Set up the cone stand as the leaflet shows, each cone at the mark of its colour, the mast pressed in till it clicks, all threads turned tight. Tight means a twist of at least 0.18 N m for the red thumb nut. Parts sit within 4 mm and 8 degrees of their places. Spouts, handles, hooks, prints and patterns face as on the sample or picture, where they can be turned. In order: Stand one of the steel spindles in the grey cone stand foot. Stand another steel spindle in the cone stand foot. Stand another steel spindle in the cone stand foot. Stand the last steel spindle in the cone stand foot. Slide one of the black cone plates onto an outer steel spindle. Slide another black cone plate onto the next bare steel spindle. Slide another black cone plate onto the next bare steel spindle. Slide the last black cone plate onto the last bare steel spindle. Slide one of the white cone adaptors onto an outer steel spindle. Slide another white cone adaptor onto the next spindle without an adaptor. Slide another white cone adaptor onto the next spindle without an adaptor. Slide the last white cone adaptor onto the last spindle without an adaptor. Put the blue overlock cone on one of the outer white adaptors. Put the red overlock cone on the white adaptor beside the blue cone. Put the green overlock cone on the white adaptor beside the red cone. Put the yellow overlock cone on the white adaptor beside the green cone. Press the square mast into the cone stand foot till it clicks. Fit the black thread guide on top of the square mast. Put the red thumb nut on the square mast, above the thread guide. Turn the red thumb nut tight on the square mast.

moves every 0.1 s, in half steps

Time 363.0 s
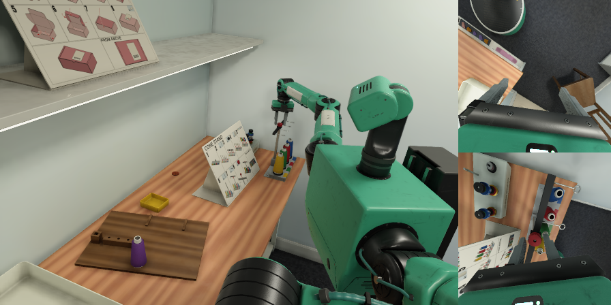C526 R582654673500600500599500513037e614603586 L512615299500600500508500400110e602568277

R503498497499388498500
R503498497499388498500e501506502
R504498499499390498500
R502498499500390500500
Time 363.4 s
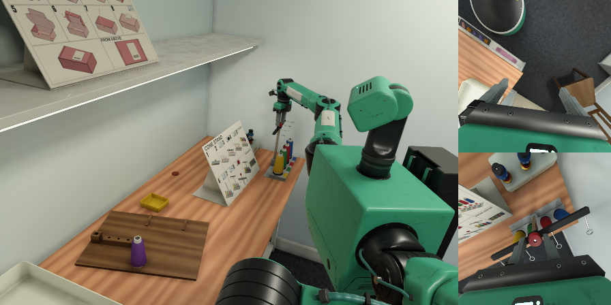C526 R582655673500600500566499575037e614603586 L512615299500600500508500400110e602568277

R501496497500390500500
R501496497499390498500e502508499
R501496497499388498500
R502498499497390499500
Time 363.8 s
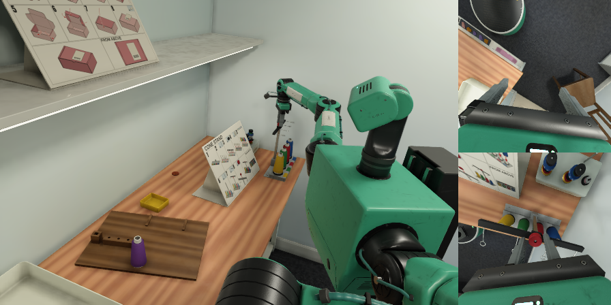C526 R582654673500600501481499598037e614604586 L512615299500600500508500400110e602568277

R504498499497390499500
R501498497500390500500
R501498497500390500500e504504499
R504496499499390498500
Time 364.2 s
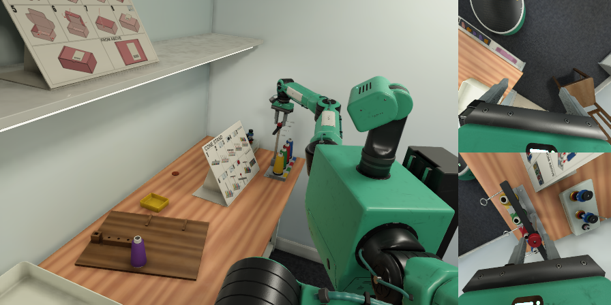C526 R582655673500600500416500555037e614604586 L512615299500600500508500400110e602568277

R502498499499396498500
R501498497500434500500
R501498497500476500500
R504496499500496500500
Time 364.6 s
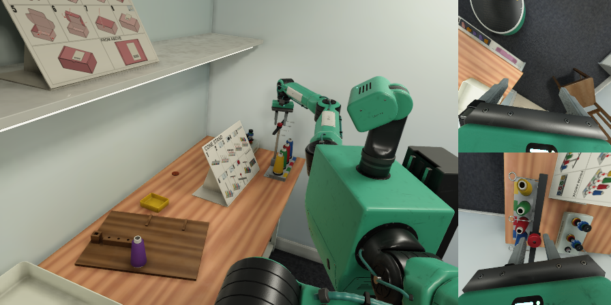C526 R582655673500600500400500508037e614604586 L512615299500600500508500400110e602568277

R502496499500500500463
hold
hold
R501498497
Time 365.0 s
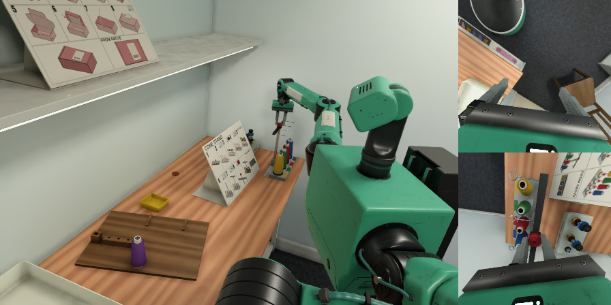C526 R582654673500600500400500508026e614604586 L512615299500600500508500400110e602568277

R501498497500508500500e502508499
R501498497500546500500
R502498499501586502500
R501498497501606502500
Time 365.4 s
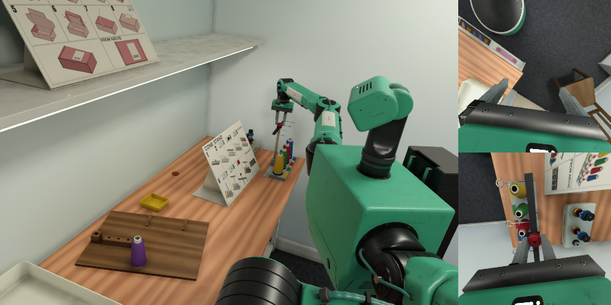C526 R582654673500600500408500539026e614604586 L512615299500600500508500400110e602568277

R501498497501610502500e503502497
R502498499503612501500
R502498499503612501500
R503498497503610503500
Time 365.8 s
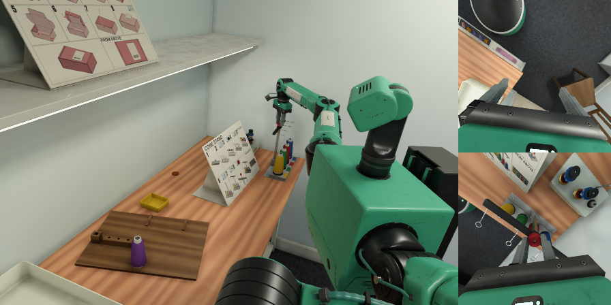C526 R582654673501600500455501589026e613604586 L512615299500600500508500400110e602568277

R503498497503612503500e510502498
R503498497501610502500
R503498497501610502500
R503498497501610502500
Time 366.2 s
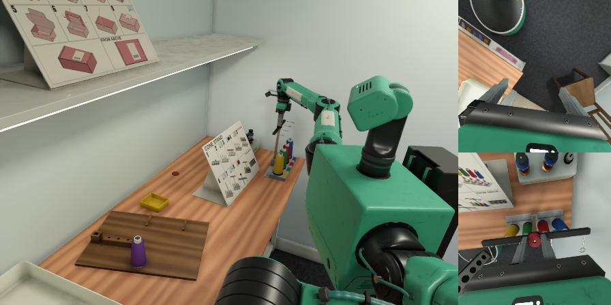C526 R582654674500600500543500590026e614604586 L512615299500600500508500400110e602568277

R503498497501610502500
R502498495500612500500e500504500
R502498495500612500500
R502498495501612502500
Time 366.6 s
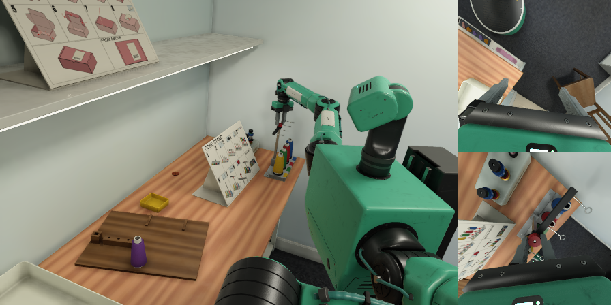C526 R582655674500600500595500531026e614603586 L512615299500600500508500400110e602568277

R502498495501610502500
R502498495501610502500
R500498496501610502500e500500500
R500498496501610502500
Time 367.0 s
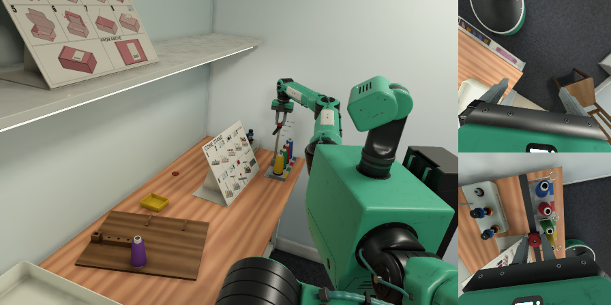C526 R582655674501600501593500463026e614602586 L512615299500600500508500400110e602568277

R500498496501612504500
R500498496501612504500
R499498496501610504500e502500499
R499498496501610504500
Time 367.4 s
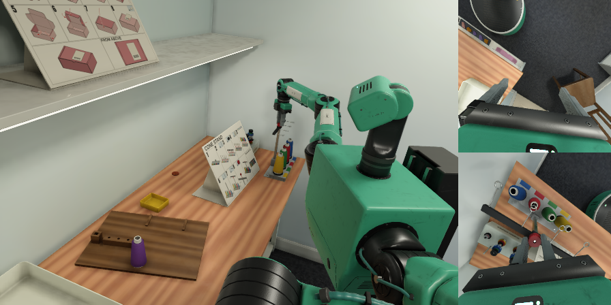C526 R583655673501600500527500404026e613601586 L512615299500600500508500400110e602568277

R499498498501608504500
R499498498503592501500
R499498498503574501500e503500501
R499498498503560501500
